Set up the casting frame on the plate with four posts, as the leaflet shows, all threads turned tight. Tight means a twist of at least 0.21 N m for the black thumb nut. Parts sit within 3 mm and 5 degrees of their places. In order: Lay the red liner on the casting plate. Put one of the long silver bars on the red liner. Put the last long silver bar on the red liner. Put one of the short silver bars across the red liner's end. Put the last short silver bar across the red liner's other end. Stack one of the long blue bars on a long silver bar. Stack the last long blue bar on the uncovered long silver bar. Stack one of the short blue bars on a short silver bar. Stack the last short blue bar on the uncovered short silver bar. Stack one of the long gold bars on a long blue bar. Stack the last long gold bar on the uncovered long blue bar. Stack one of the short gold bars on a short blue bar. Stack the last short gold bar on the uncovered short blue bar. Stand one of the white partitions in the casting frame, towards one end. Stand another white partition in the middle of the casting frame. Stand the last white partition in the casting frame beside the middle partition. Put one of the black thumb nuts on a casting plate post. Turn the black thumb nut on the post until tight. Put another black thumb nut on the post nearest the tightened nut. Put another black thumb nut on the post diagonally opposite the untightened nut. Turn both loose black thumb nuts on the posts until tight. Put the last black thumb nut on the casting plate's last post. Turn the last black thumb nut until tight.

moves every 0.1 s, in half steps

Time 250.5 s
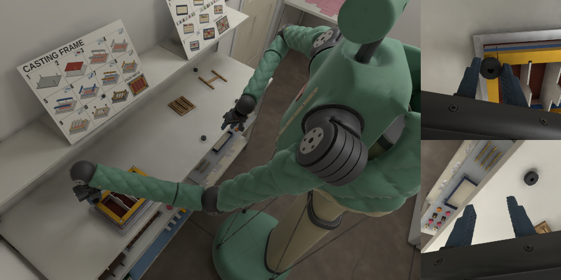C551 R553779494475596516409483462045e628695590 L412785385500600501578500563029e536757377

hold
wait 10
L503506494500500500506
L503514494500508500500
L503512494498548500500
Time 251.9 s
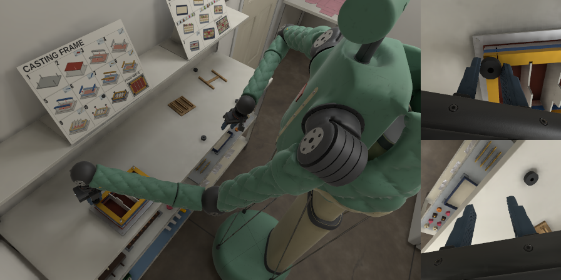C551 R553779494475596516409483462045e628695590 L412786385499600501579500561029e536757376

L503506494498592500500e481502422
L503504492500612500500
L501504492498614500500
L501504492498618500500
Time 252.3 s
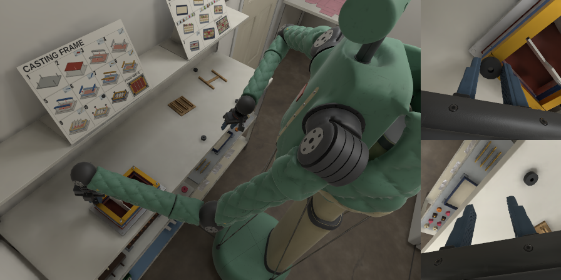C551 R553779494475596516409483462045e627695590 L412787386500600501600500491029e534758359

L501504492498620500500e466486401
L501504492498616502500e466480403
L499504492500618502500
L499504492500620500500
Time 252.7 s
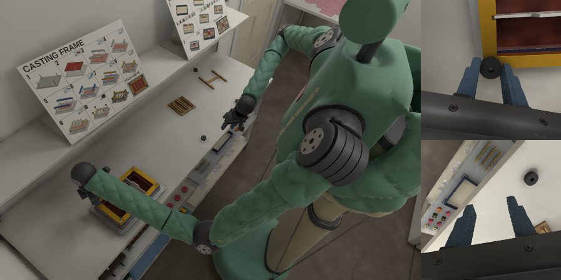C551 R553779494475596516409483462045e628695590 L412787385500600501555501417029e528754338

L499504494498616500500
L499504494498618502500
L499504494498618502500
L499504494498620502500
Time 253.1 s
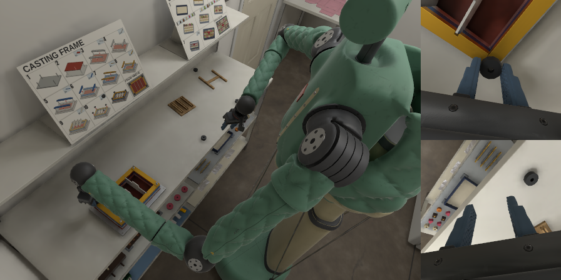C551 R553779494475596516409483462045e628695590 L412787385500600501472501404029e521747322

L499504494500616502500
L499504494500616502500
L499502494498618502500
L501502494498616502500
